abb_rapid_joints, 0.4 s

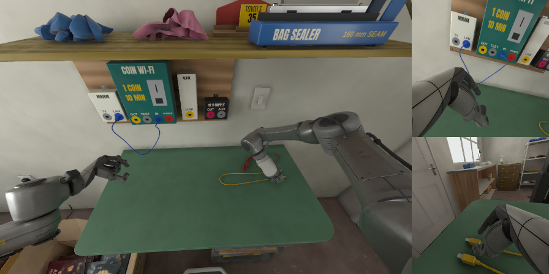R joints 72 43 -109 63 -87 101 44, 531 -398 33, 4 -64 -77, -100 -7 0, 14, tips 15 29 135, 17 72 136, 6 47 80, -11 43 72. L joints -7 84 -30 141 2 -31 129, 475 270 211, 25 -70 -67, -94 -33 0, 14, tips 16 -29 122, 18 -73 123, 7 -47 80, -11 -43 71. Torso joints 786. Base. Head -3 42. Camera 138 -4 671, 74 -4 -67, -5 -100 0
T_ROB_R: MoveAbsJ [72.5,42.9,-108.5,62.9,-87.1,100.9,43.7], vmax, fine, tool0;
T_ROB_R: g_MoveTo 13.9;
T_ROB_R: Set_thumb [15.0,29.3,134.6];
T_ROB_R: Set_index [16.8,72.0,135.8];
T_ROB_R: Set_middle [6.3,46.9,80.0];
T_ROB_R: Set_ring [-10.7,43.4,71.5];
T_ROB_L: MoveAbsJ [-6.6,84.1,-29.6,140.7,2.0,-30.7,129.4], vmax, fine, tool0;
T_ROB_L: g_MoveTo 14.5;
T_ROB_L: Set_thumb [16.2,-29.1,121.8];
T_ROB_L: Set_index [17.7,-72.7,123.4];
T_ROB_L: Set_middle [7.0,-46.8,80.4];
T_ROB_L: Set_ring [-10.7,-43.2,71.0];
Set_torso [785.8];
Set_base [0.0,0.0,0.0];
Set_head [-3.1,42.0];

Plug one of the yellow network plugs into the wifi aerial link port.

T_ROB_R: MoveAbsJ [70.8,42.1,-108.9,60.2,-88.0,99.5,42.1], vmax, fine, tool0;
T_ROB_R: g_MoveTo 14.1;
T_ROB_R: Set_thumb [15.3,29.3,134.6];
T_ROB_R: Set_index [16.6,72.2,135.8];
T_ROB_R: Set_middle [5.9,46.9,79.6];
T_ROB_R: Set_ring [-10.7,43.9,71.3];
T_ROB_L: MoveAbsJ [-6.6,84.1,-29.7,140.7,2.0,-30.7,129.3], vmax, fine, tool0;
T_ROB_L: g_MoveTo 14.8;
T_ROB_L: Set_thumb [15.8,-29.1,121.8];
T_ROB_L: Set_index [17.9,-73.0,122.8];
T_ROB_L: Set_middle [6.9,-47.0,79.8];
Set_base [0.2,0.1,0.0];
